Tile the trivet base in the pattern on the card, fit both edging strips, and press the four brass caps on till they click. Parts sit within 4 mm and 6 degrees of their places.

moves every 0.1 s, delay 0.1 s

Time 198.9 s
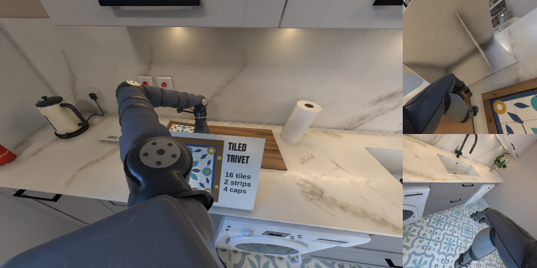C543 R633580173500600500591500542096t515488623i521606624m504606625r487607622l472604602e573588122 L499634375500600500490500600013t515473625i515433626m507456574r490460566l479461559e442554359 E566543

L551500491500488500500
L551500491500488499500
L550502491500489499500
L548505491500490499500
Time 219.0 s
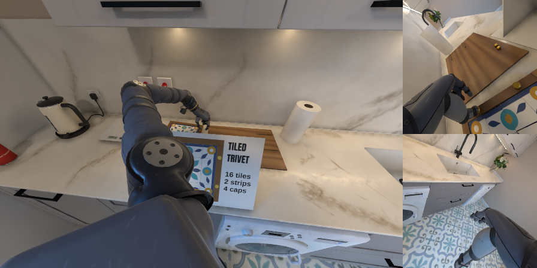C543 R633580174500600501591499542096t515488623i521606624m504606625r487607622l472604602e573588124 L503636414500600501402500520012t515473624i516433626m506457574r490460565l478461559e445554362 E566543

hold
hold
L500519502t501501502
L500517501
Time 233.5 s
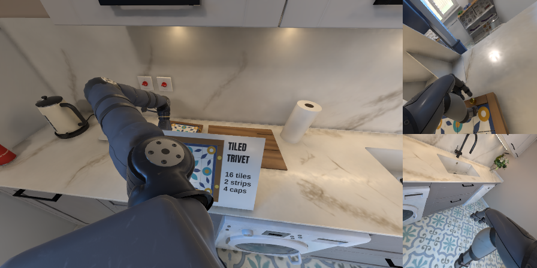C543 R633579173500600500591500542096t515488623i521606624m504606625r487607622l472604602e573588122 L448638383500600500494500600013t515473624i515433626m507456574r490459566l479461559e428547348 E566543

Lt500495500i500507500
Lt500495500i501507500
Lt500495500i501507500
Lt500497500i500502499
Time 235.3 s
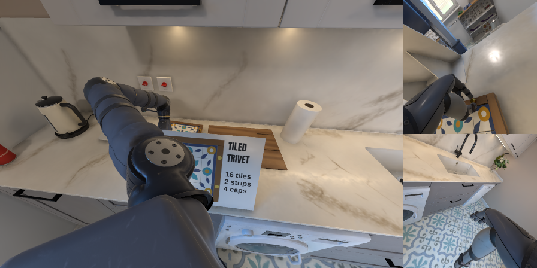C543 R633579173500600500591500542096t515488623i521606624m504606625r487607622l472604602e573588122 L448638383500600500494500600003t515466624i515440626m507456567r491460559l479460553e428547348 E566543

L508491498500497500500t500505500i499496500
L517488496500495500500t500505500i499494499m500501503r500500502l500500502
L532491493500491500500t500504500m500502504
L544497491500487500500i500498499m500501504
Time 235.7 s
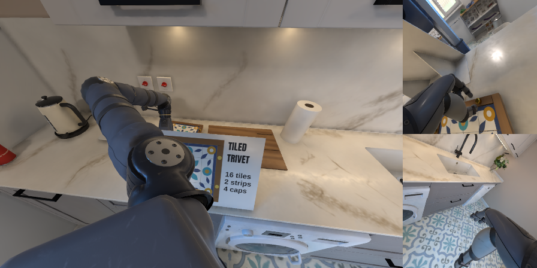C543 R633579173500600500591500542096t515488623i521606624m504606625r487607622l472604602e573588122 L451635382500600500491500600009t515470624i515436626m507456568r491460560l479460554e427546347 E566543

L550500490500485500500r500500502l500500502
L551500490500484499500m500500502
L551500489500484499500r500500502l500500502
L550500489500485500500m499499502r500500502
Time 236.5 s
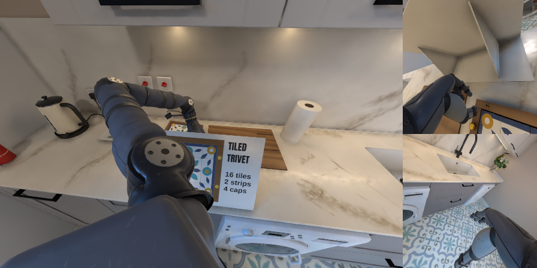C543 R633580173500600500591500542096t515488623i521606624m504606625r487607622l472604602e573588122 L493634374499600500449499586013t515473624i515433625m506456574r490460565l478460559e433549352 E566543

L549500486500485499500
L549500486500485499500
L549503486500486500500
L547507486500487500500
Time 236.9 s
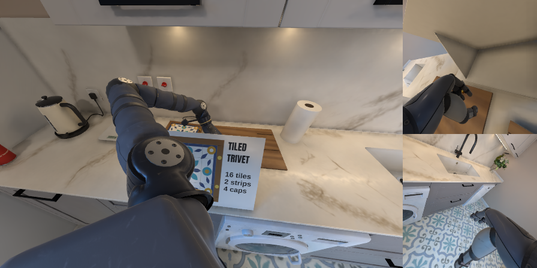C543 R633579173500600500591500542096t515488623i521606624m504606625r487607622l472604602e573588122 L515634368500600500431500572013t515473624i515433625m506456574r490460566l479461559e439551356 E566543

L540510488500490499500
L530511491501493499500
L516507495501496499500
hold
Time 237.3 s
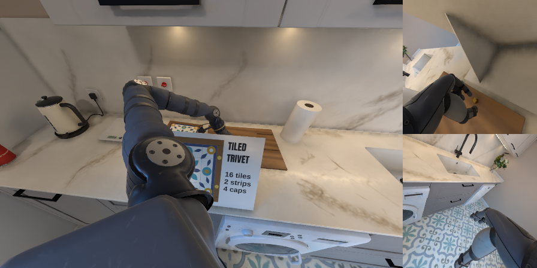C543 R633580173500600500591500542096t515488623i521606624m504606625r487607622l472604602e573588122 L532637363499600500421500561013t515473624i515433625m506456574r490460566l479461559e447554361 E566543

L500500500
hold
L500501500
L500506500
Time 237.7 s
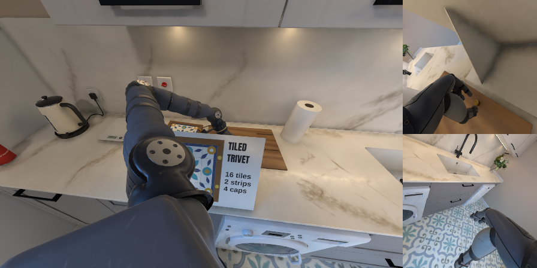C543 R633579173500600500591500542096t515488623i521606624m504606625r487607622l472604602e573588123 L534638363500600500420500560013t515473624i515433625m506456574r490460566l479461559e448554362 E566543

L499511500
L499512500
L499511501
L500507500
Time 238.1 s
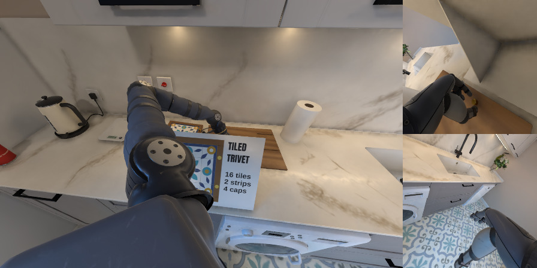C543 R633580173500600500591500542096t515488623i521606624m504606625r487607622l472604602e573588122 L533642363500600500420500560013t515473624i515433625m506456574r490460566l479461559e449555362 E566543

hold
hold
hold
Lt500497500i500503500
Lt500496500i500504500
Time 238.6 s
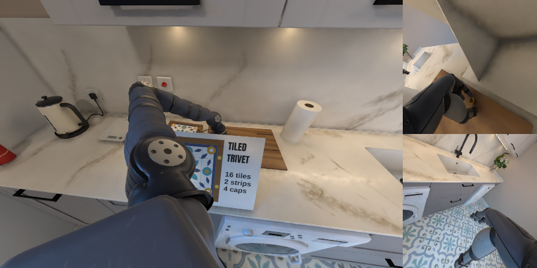C543 R633580173500600500591500542096t515488623i521606624m504606625r487607622l472604602e573588122 L533643363500600500420500560013t515473624i515433625m506456574r490460566l479461559e450556363 E566543

hold
Lt500497500i500504500
Lt500497500i500504500
Li500504500
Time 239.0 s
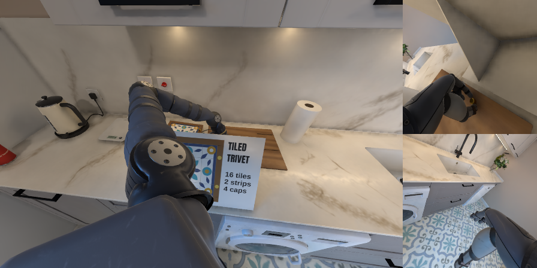C543 R633580173500600500591500542096t515488623i521606624m504606625r487607622l472604602e573588122 L533643363500600500420500560007t515469624i515437625m506456574r490460566l479461559e450556363 E566543

Lt500497500i500505500
Lt500501500i500501500
Lt501497499i501504499m500500499r500500499
Lt501492498i502508497m500500497r500500497l500500497
L500498501l501500497
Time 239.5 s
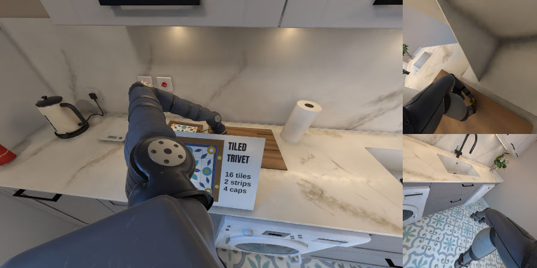C543 R633580173500600500591500542096t515488623i521606624m504606625r487607622l472604602e573588123 L533643363500600500420500560005t515468624i516440626m506456574r490460566l479461559e450556363 E566543

L500486500t501491498i501507498m500500497r500500497
L497473501500501500500m500500497r500500497l501499497
L483472507500509500500m500500497
L468478513500517500500t500493498m500500497r500500497l500500498
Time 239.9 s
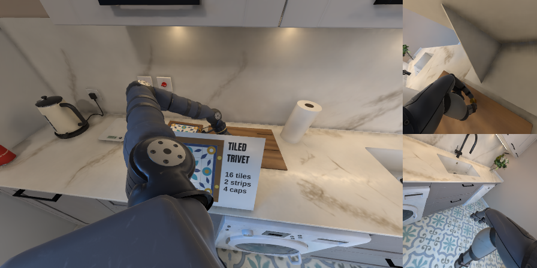C543 R633580173500600500591500542096t515488623i521606624m504606625r487607622l472604602e573588122 L533638363500600500420500561003t516466624i516441625m506456570r490460562l479461556e448554361 E566543

L456488518500523500500m500500497r500499497l500500498
L449496520499526501500
L446501519499527501500i501508497m500500497r500499498l500499498e490500495
L446502516500528501500
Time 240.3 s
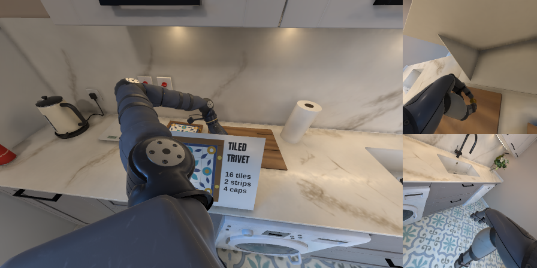C543 R633580174500600500591500542096t515488623i521606624m504606625r487607622l472604602e573588123 L519632369501600501438500579003t515466624i516441625m506456567r490460559l479460553e442551359 E566543

L445502512500528501500t501493498m500500497r500499498
L445504509500527501500
L452508507500522501500m500499498r500499499l500499499
L463510505499516501500
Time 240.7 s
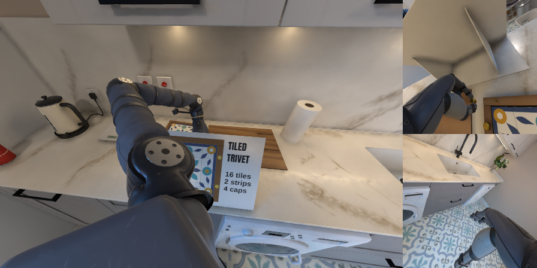C543 R633579173500600500591500542096t515488623i521606624m504606625r487607622l472604602e573587122 L493632375501600501479500598003t515466624i516441625m506456564r490459557l478459552e437550356 E566543

L479508503499509501500
Lr499498499
L499501500
hold
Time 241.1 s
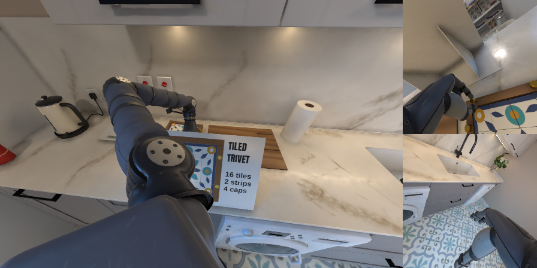C543 R633579173500600500591500542096t515488623i521606624m504606625r487607622l472604602e573587122 L483635376500600500494500600003t515466624i516441625m506455563r490458556l478458551e436549355 E566543

hold
hold
L500501500
L500502499
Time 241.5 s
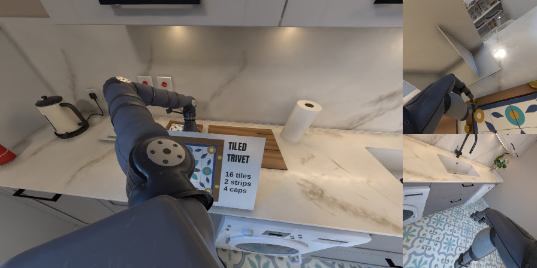C543 R633579173500600500591500542096t515488623i521606624m504606625r487607622l472604602e573588122 L483635376500600500494500600003t515466624i516441625m506455563r489457556l478458551e436549355 E566543

L500503499
L500504500
L500504500
L500504500
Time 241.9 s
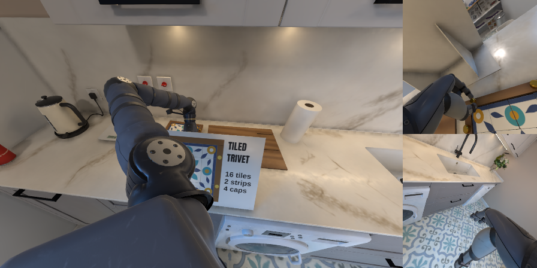C543 R633579173500600500591500542096t515488623i521606624m504606625r487607622l472604602e573588122 L483636376500600500494500600003t515466624i516441625m506455563r489457556l478458551e437549355 E566543

hold
hold
hold
L500500500t501496499i500503499
L500501500t500499500i500500501
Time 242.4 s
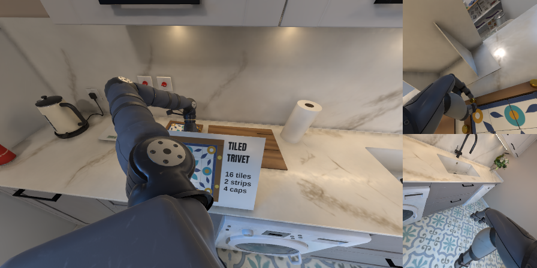C543 R633579173500600500591500542096t515488623i521606624m504606625r487607622l472604602e573588122 L483637376500600500494500600003t515466624i516441625m506455563r489457556l478458551e437549355 E566543

Lt500502500i500499500
L500500500t500503500i500498500
L500498500t500504500i500497499
L500495500t500505500i500495500m500500502r500501502l500501501
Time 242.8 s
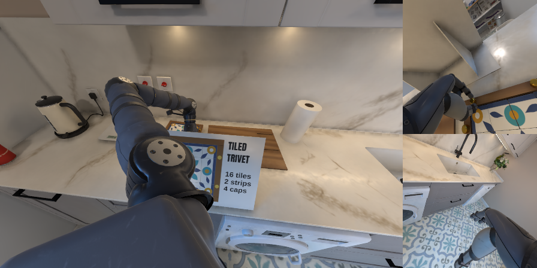C543 R633579173500600500591500542096t515488623i521606624m504606625r487607622l472604602e573588122 L483638376500600500493500600005t515468624i516439626m506455562r489457556l478458551e437550355 E566543

L500492499i499496500m500503504r501504504l501503503
L499492497i499497500m500501505r500501505l500501504
L499493493m500501508r500501503l501501503
L500495490r500499505
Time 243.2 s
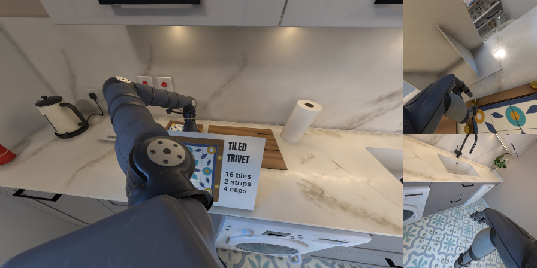C543 R633579173500600500591500542096t515488623i521606624m504606625r487607622l472604602e573587122 L483635375500600500494500600012t515473624i515434625m506457566r490460559l478461554e436549354 E566543

L501498490m500500505l500500503
L501501492l500500503
L500505495m500500502r500500502
L500509498l501500502
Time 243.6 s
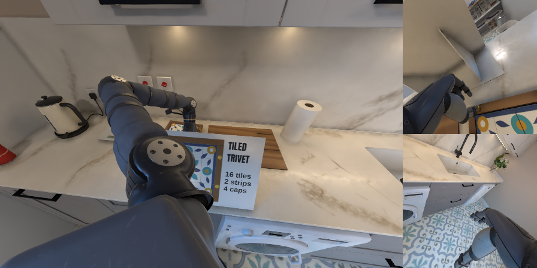C543 R633579174500600500591500542096t515488623i521606624m504606625r487607622l472604602e573587122 L483634372500600500494500600013t515473624i515433625m506457573r490459564l478461557e434548353 E566543

L500513499r500501501
L500518500r500501501
L499519500
L499519501498501500500
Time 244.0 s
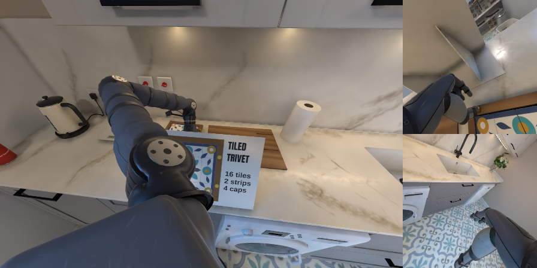C543 R633580174500600501591499542096t515488623i521606624m504606625r487607622l472604602e573588124 L483635372500600502493498600014t516474624i515433625m506457574r490459566l479461559e434548355 E566543

Lt498498501
hold
L499516501t498498502
L499507501t498498502e503506503
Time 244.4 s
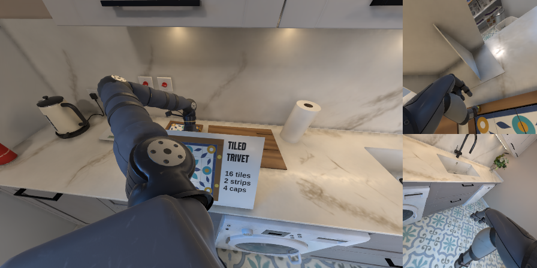C543 R633580174500600501591499542096t515488623i521606624m504606625r487607622l472604602e573588124 L483636373500600504493496600013t516474623i515433625m506457574r490460566l479461559e434548355 E566543

L499498501t498498502e498504499
L500496505t498498501
L500496507
L500498509t501501499
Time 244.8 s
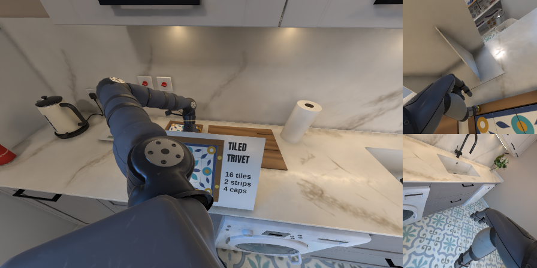C543 R633579173500600500591500542096t515488623i521606624m504606625r487607622l472604602e573588122 L483635371500600501494499600012t514472625i515433625m506457574r490460566l479461559e433549352 E566543

L500501510
L499505508
L499509505
L500509502
